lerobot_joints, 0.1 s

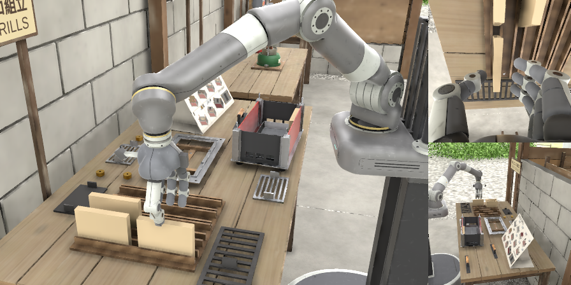R joints -45 48 -12 70 -17 79 110, 589 391 149, -2 -9 -100, -14 -99 10, 50, tips 0 -38 176, 30 35 178, 0 35 178, -30 35 178. Torso joints 751. Base. Camera 367 1271 724, 11 -90 -41, -99 -12 1
{"j1.pos": -44.6, "j2.pos": 47.6, "j3.pos": -11.5, "j4.pos": 70.3, "j5.pos": -17.1, "j6.pos": 79.1, "j7.pos": 109.7, "grip.pos": 33, "thumb_x.pos": 0.0, "thumb_y.pos": -37.8, "thumb_z.pos": 176.3, "index_x.pos": 30.3, "index_y.pos": 35.3, "index_z.pos": 178.2, "middle_x.pos": 0.0, "middle_y.pos": 35.4, "middle_z.pos": 178.3, "ring_x.pos": -30.3, "ring_y.pos": 35.3, "ring_z.pos": 178.0, "t1.pos": 751.0, "forward.pos": 0.0, "left.pos": 0.0, "turn_left.pos": 0.0}

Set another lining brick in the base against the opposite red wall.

{"j1.pos": -44.5, "j2.pos": 47.4, "j3.pos": -11.4, "j4.pos": 70.8, "j5.pos": -16.8, "j6.pos": 78.2, "j7.pos": 109.7, "grip.pos": 33, "thumb_x.pos": 0.0, "thumb_y.pos": -37.9, "thumb_z.pos": 176.2, "index_x.pos": 30.3, "index_y.pos": 35.5, "index_z.pos": 178.2, "middle_x.pos": 0.0, "middle_y.pos": 35.6, "middle_z.pos": 178.3, "ring_x.pos": -30.3, "ring_y.pos": 35.4, "ring_z.pos": 178.0, "t1.pos": 751.0, "forward.pos": 0.0, "left.pos": 0.0, "turn_left.pos": 0.0}
